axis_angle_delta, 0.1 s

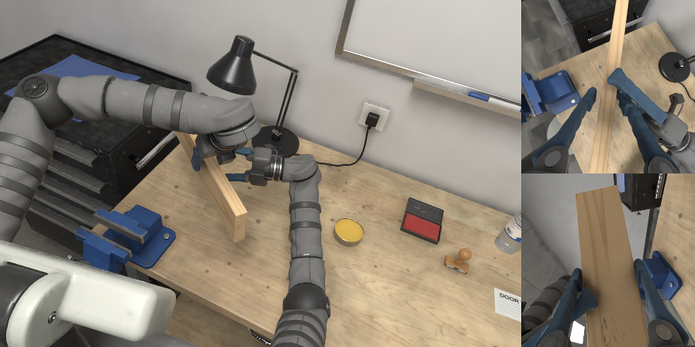R 598 87 202, -23 97 0, 0 0 -100, 102. L 564 66 242, 37 37 -85, 71 -70 0, 47. Camera -64 -210 891, 69 16 -71, 31 -95 9

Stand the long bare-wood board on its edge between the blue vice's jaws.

right position: 0.0 0.0 0.1; rotation: -0.10 0.99 0.02 0.2; gripper: 9.2
left position: 0.0 0.0 0.0; gripper: 0.7
